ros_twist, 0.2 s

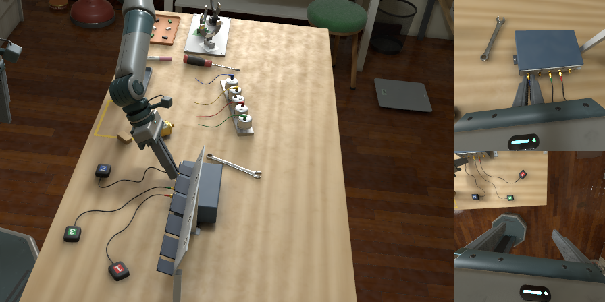R 445 -273 390, 0 0 -100, 0 -100 0, 128. L 682 144 35, 53 -7 -85, 19 -96 20, 7. Camera 1086 -1056 1136, -17 76 -63, 96 27 8

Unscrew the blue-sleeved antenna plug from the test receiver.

right_twist: {linear: {x: 0.001, y: 0.002, z: 0.000}, angular: {x: 0.00, y: 0.00, z: 0.00}}
right_gripper: {position: 0.128}
left_twist: {linear: {x: 0.002, y: 0.005, z: 0.005}, angular: {x: -0.86, y: -0.18, z: 0.00}}
left_gripper: {position: 0.000}
